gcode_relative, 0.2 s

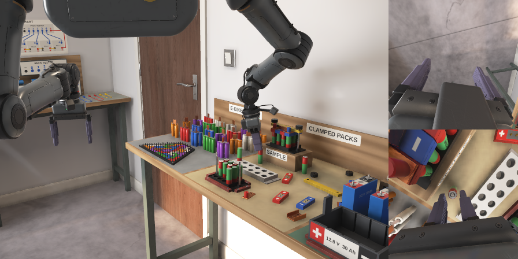R 384 -484 72, -8 -20 -98, -93 36 0, 29. L 261 186 184, 0 0 -100, 0 -100 0, 94. Base. Camera -907 2 523, 95 -17 -27, -18 -98 -2

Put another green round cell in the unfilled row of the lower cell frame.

T1 G91 G1 X-0.1 Y-0.3 Z-4.9 A0.0 B0.0 C0.0 S8.9
